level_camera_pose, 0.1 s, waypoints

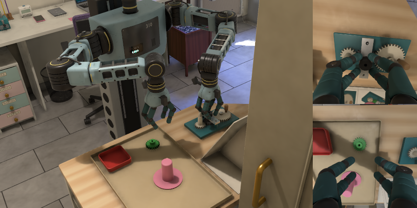R -42 730 966, 0 100 -1, 84 0 54, 39, tips 19 -27 131, 19 27 131, -19 27 131, -19 -27 131. L 151 798 1088, 0 100 1, 79 0 61, 10, tips 18 13 131, 19 -13 131, -19 -17 131, -19 16 131. Base. Camera 862, -4 56 83, 100 7 0
R490683492500600499584500554039t500500500i500500500m500500500r500500500 L538699522500600501579500561010t500500500i500500500m500500500r500500500 B500500500

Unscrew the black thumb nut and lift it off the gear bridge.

R490682492500600500584500554039r500499500 L538698522500600500587500549013t500502500i500498500m500499500
